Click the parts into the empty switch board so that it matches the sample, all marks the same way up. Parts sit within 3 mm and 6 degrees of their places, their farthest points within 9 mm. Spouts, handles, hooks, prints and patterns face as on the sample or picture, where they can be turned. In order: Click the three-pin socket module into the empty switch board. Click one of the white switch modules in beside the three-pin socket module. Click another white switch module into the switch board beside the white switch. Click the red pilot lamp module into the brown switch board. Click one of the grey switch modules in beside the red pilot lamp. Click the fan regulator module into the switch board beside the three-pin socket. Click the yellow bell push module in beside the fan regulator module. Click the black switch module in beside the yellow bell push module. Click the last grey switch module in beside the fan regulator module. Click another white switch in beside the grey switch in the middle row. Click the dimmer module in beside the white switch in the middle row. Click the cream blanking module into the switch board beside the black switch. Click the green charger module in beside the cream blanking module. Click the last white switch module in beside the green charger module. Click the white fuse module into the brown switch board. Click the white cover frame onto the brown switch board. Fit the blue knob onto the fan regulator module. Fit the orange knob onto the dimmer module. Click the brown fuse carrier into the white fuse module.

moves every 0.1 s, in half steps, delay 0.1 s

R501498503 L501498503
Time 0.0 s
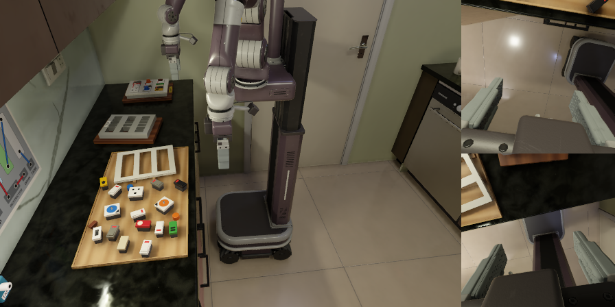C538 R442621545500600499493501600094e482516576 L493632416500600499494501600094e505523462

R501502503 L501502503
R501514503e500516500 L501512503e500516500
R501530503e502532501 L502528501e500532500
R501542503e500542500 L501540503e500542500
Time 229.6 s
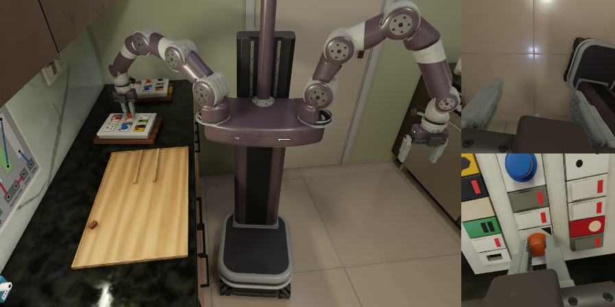C538 R375677560499600501400499502023e423582528 L659662445500600500400500507094e616553464

R501526496
R501512496
R501500496
R501496496
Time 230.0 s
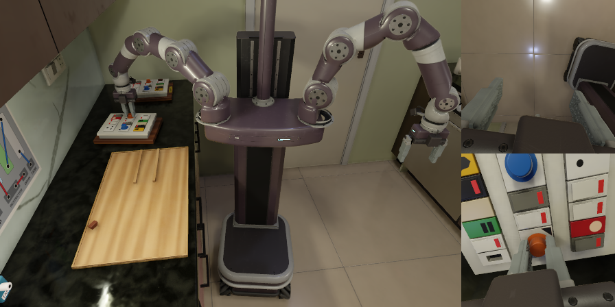C538 R376678560499600500400499502023e423582528 L659662445501600500400501507094e616553464

hold
hold
R501496496500500500510
hold
hold
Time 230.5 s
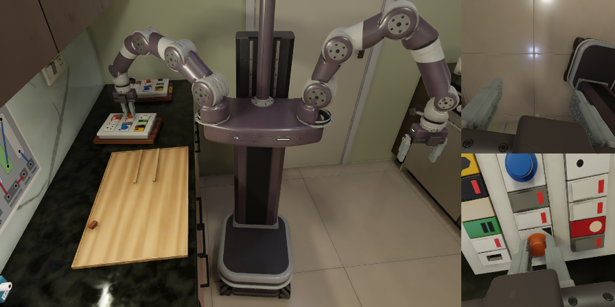C538 R376678560499600500400499502033e423581528 L658662446501600500400501507094e616553464

hold
R500496498
R501482494
R502468482500500500504
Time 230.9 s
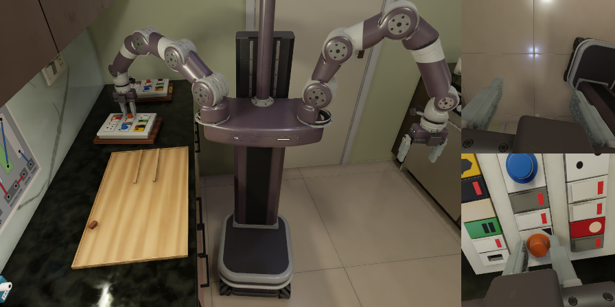C538 R376677560500600500400500502033e423581528 L658662446501600500400501507094e616553464

R504470444500496500500
R506484405500494498500
R506492387500490498500
R509498385500484500500
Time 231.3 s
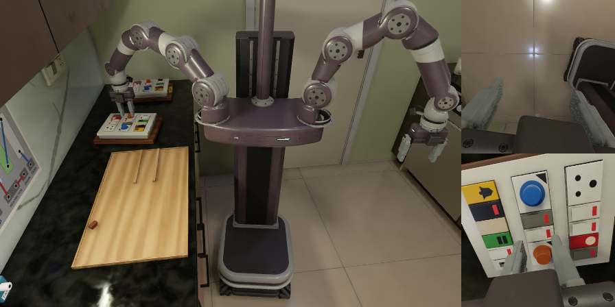C538 R376672549500600500400500500037e424574521 L659662446501600500400501507094e616553464

R508500387498478500500
R508498387498476500500
R508498387498474500500
R508498387498472500500
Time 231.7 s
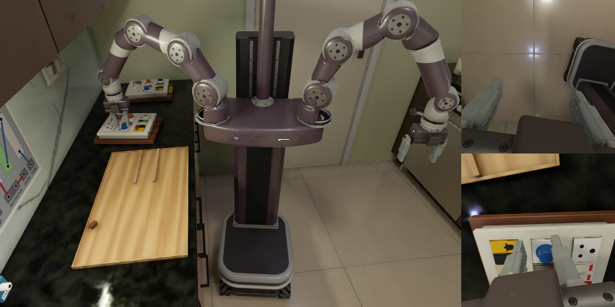C538 R378672521500600501401500483037e425565504 L658662445501600500400501507094e616553464

R508500387498472500500
R506500387498472500500
R506500387498472500500
R506500387498472500500
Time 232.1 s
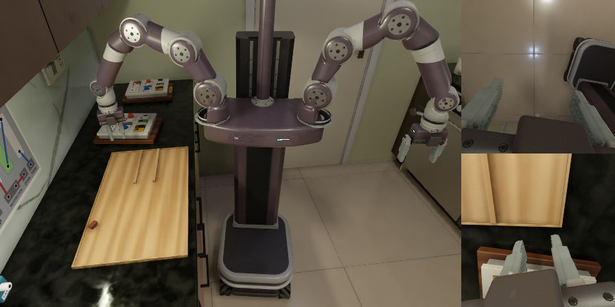C538 R379672500500600501406500465037e425563494 L659662445501600500400501507094e616553464

R506498387498472500500
R506498387498472500500
R506500387498472500500
R506500387498472500500
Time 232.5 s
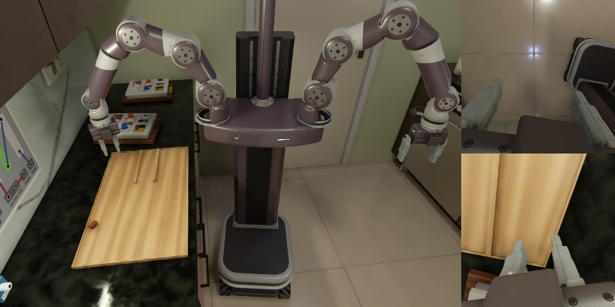C538 R381672475500600501416500446037e426563481 L659662445501600500400501507094e616553464

R506500387498472500500
R506500389498474500500
R506500389498474500500
R506500387498472500500
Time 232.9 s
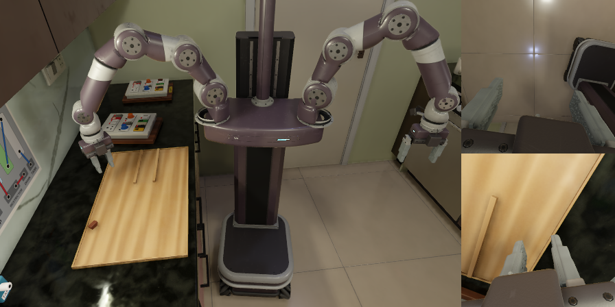C538 R383672448500600501430501429037e427566464 L659662445501600500400501507094e616553464

R506500387498472502500
R506500389498474502500
R506498389498476500500
R504500388498478500500
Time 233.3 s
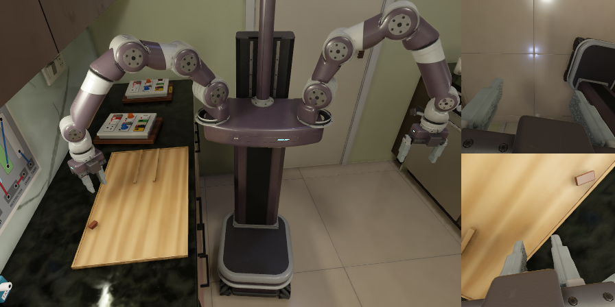C538 R384672427500600501444500417037e428570454 L659662445501600500400501507094e616553464

R504510398498484500500
R504518415498490500500
R504522446498494502500
R502522474
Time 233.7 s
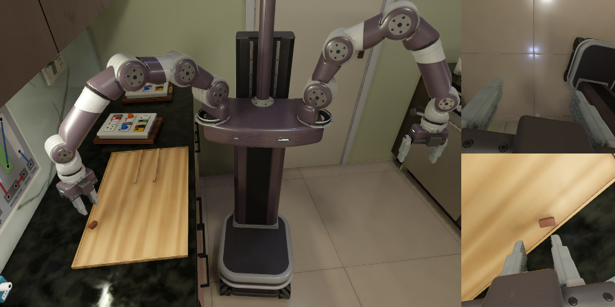C538 R385674405501600501454501411037e429579442 L659662445501600500400501507094e616553464

R502514492
R500504500
R500500502500500500500
hold
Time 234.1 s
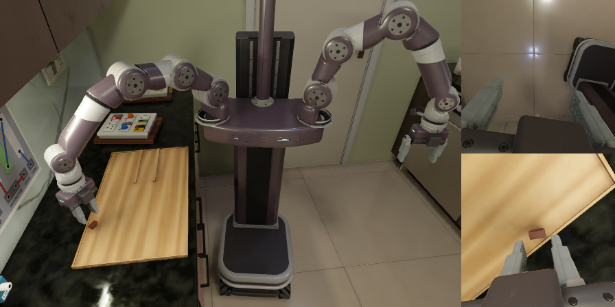C538 R386677401500600500455500411037e428582440 L659662445501600500400501507094e616553464

hold
hold
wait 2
R501498504
R501498506
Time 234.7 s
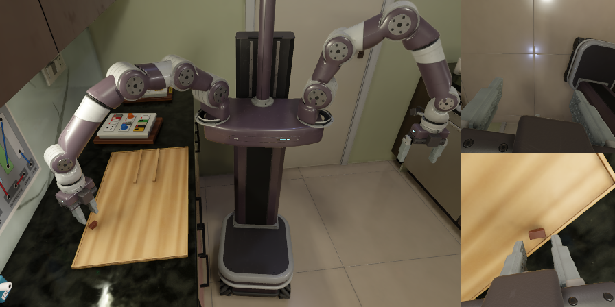C538 R386677401500600500455500411037e428582440 L659662445501600500400501507094e616553464

hold
R500498502
hold
hold
R500506502500498500500
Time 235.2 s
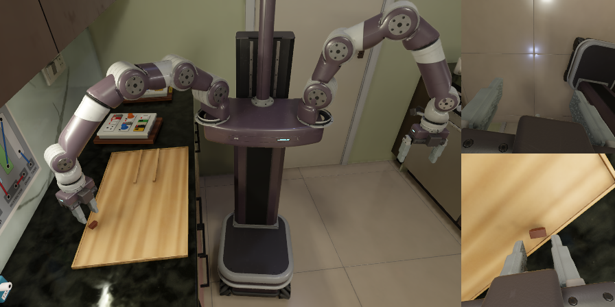C538 R386677402500600500455500411037e428582440 L659662445501600500400501507094e616553464

R499518504
R499528504
R500532502500498500500
R502530502
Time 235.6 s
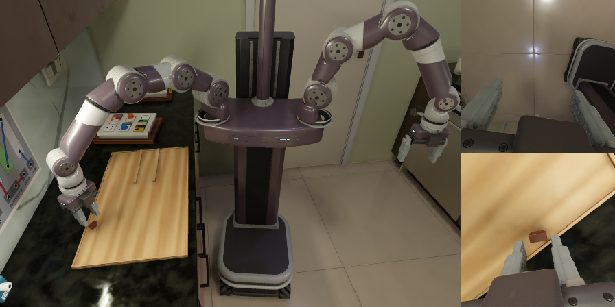C538 R385682402500600500456500410037e427585440 L659662445501600500400501507094e616553464

R502524502
R502514502
R500506502
hold
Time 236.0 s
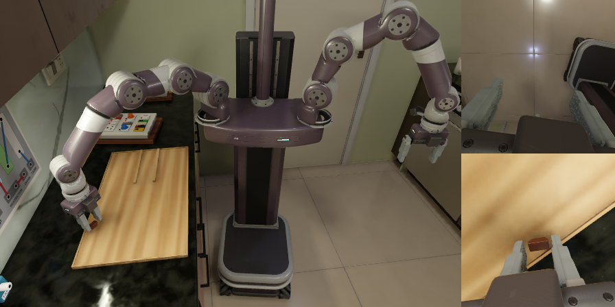C538 R385687402500600501457501410037e427588439 L658662445501600500400501507094e616553464

hold
R500498500498500500464
hold
R502498502
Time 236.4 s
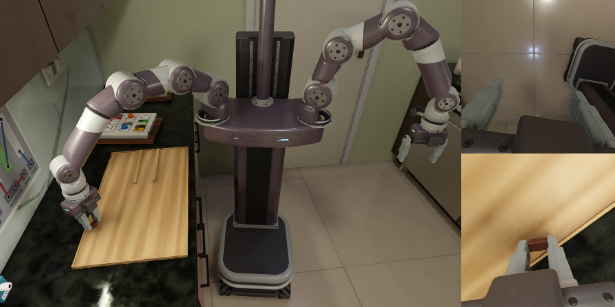C538 R385687402500600500457500410027e426589439 L659662445501600500400501507094e616553464

hold
R502496502
R500480502
R500460502
R500436508
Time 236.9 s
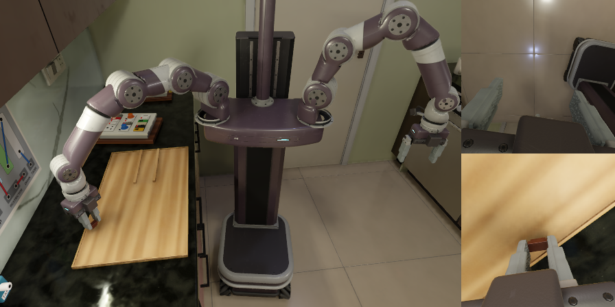C538 R385684402500600500457500410027e427586440 L658662445501600500400501507094e616553464

R502420517502502500500
R504430548502504500500
R505454581500508498500
R504476601500512498500
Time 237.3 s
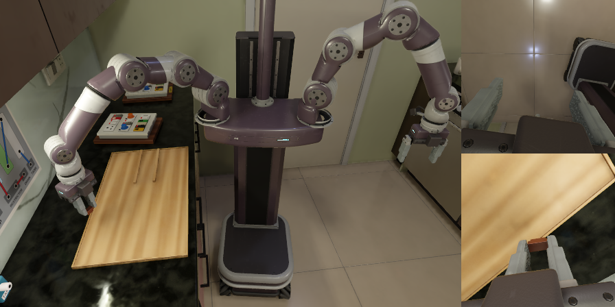C538 R386671407499600500455500410027e430576444 L659662445501600500400501507094e616553464

R505492608500516498500
R507498608502518500500
R507500608502522500500
R507500608502524498500
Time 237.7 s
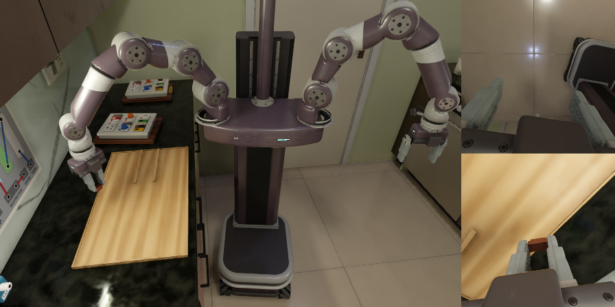C538 R387669432500600499444499417027e431564460 L658662445501600500400501507094e616553464

R505498608502526498500
R505498608502526500500
R507500608502526500500
R507500608500524500500
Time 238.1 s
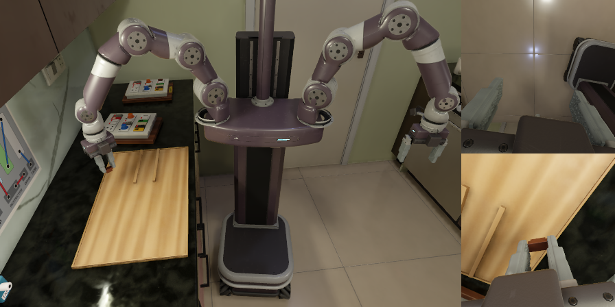C538 R388668452500600499431500428027e431560469 L659662445501600500400501507094e616553464

R505500608500524498500
R505500608502526498500
R505500606502526500500
R505498606502526500500
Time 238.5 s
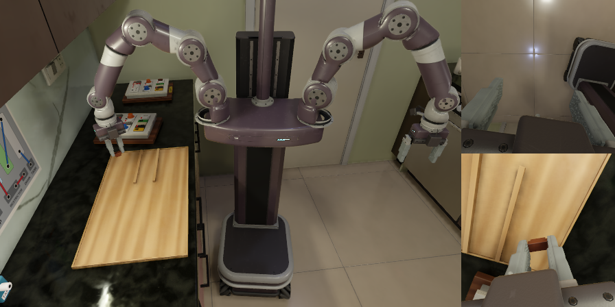C538 R389669478500600499417500444027e432557485 L659662445501600500400501507094e616553464

R507500608502526498500
R505500608502524498500
R505500608502524500500
R505500606502526500500
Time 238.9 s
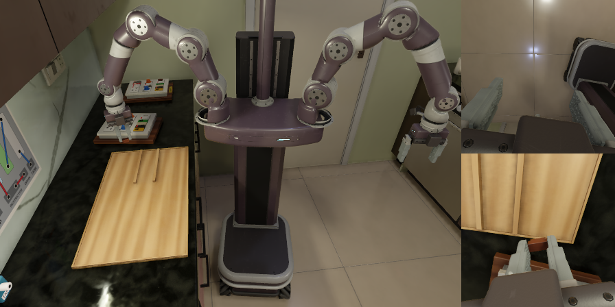C538 R390668499500600499409500459027e432557494 L659662445501600500400501507094e616553464

R505500606502526498500
R505500608504524499500
R505500608504524501500
R504500605502526500500
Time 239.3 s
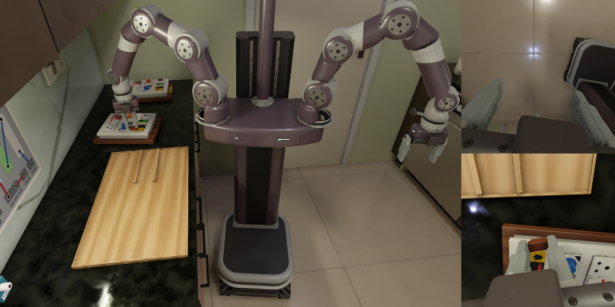C538 R391668525500600499402500479027e433560509 L659662445501600500400501507094e616553464

R504502605502526500500
R503502607502522500500
R505502606502518498500
R506508595502512498500
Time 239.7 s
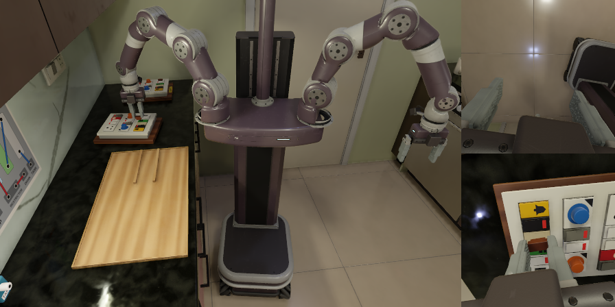C538 R392669545500600499400500494027e433563519 L659662445501600500400501507094e616553464

R505516581502508500500
R503520554502506500500
R501520525
R499514506
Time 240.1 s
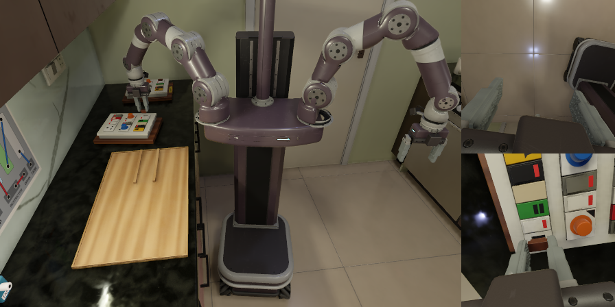C538 R393671562500600499400500502027e433570528 L659662446501600500400501507094e616553464

hold
R500500498
hold
hold
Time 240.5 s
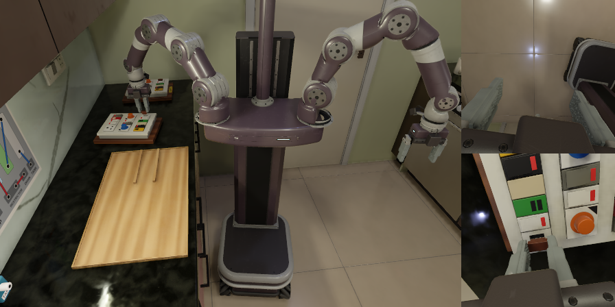C538 R393673563500600500400500502027e433571529 L659662445501600500400501507094e616553464

hold
hold
hold
R501500494
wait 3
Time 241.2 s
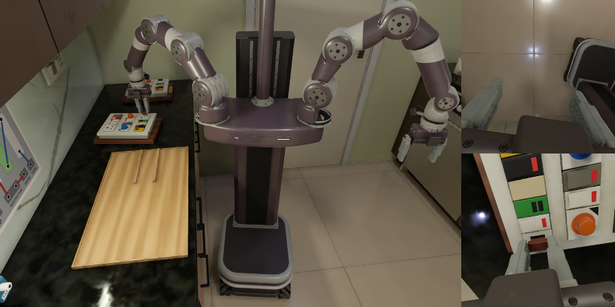C538 R393674563500600500400500502027e433571529 L659662446501600500400501507094e616553464

R500504498
R500512498
R500514498
R500512498
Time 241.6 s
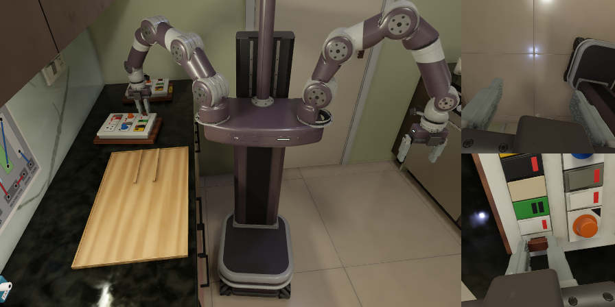C538 R393675563501600500400501502027e432572529 L659662446501600500400501507094e616553464

R500508498
hold
hold
hold
R498514498
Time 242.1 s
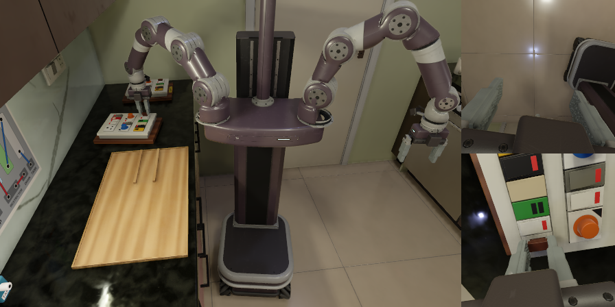C538 R393676563500600500400500502027e432573530 L659662445501600500400501507094e616553464

R500524498
R500530498
R499534496
hold
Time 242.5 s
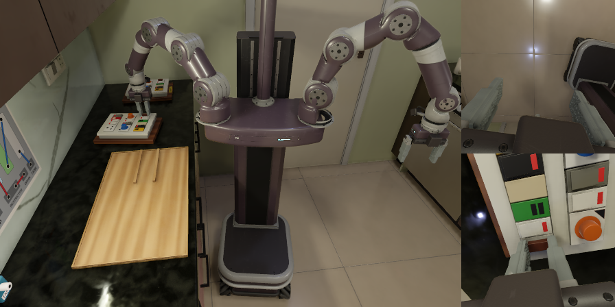C538 R393678563500600501400500502027e431574530 L659662445500600500400500507094e616553464

R499524496
R499510496
R499498496
R499494496
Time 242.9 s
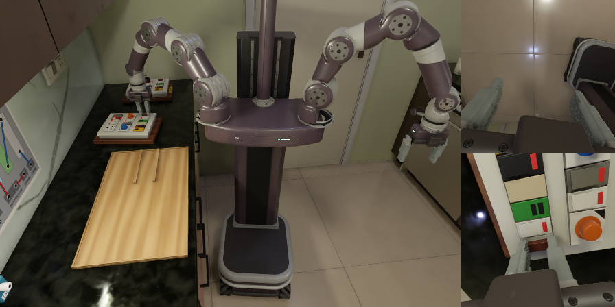C538 R393678563500600501400500502027e432574530 L659662446501600500400501507094e616553464

hold
hold
R499494496500500502510
R499494496500500502509
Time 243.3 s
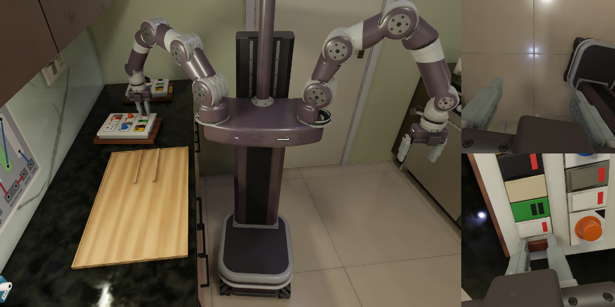C538 R393678563500600500400500502035e432574530 L659662446501600500400501507094e616553464

hold
hold
R500496500
R500478500
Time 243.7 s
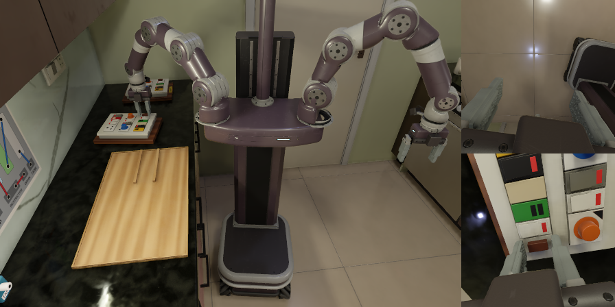C538 R393677563500600500400500502036e432573530 L659662446501600500400501507094e616553464

R500456498500500500540
R493430494500500498540
R483412492500500498540
R474412488500500500519
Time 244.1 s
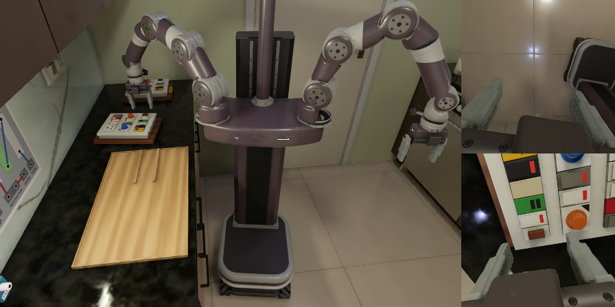C538 R391663562500600500400500502093e434566526 L659662446501600500400501507094e616553464

R468420489
R471442492
R483468492
R495488493
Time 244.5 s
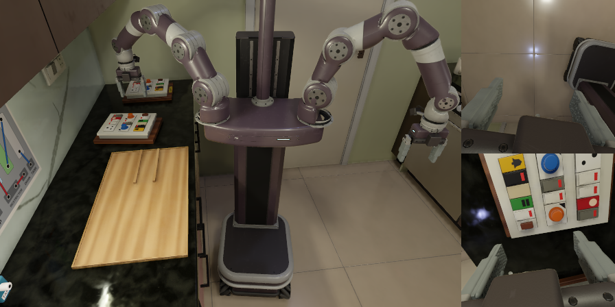C538 R386651560500600501400500502094e435562523 L659662445501600500400501507094e616553464

hold
R500498498
hold
hold
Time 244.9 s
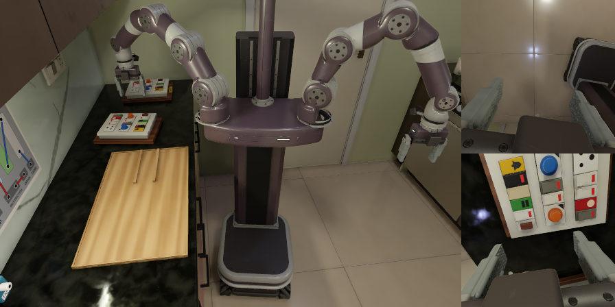C538 R385650560500600500400500502094e434561523 L659662446501600500400501507094e616553464

hold
hold
hold
hold
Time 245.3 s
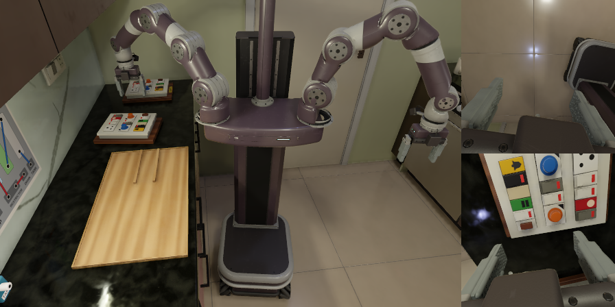C538 R385650560500600500400500502094e434561523 L659662446501600500400501507094e616553464

done
